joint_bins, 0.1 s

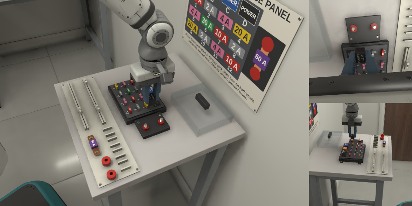R joints 26 36 102 0 42 84, 546 -233 80, -1 0 -100, -95 33 1, 20. Torso joints 485. Camera 153 -598 626, 51 46 -73, 70 -71 5

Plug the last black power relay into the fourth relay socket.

127 131 125 128 127 129 20 128
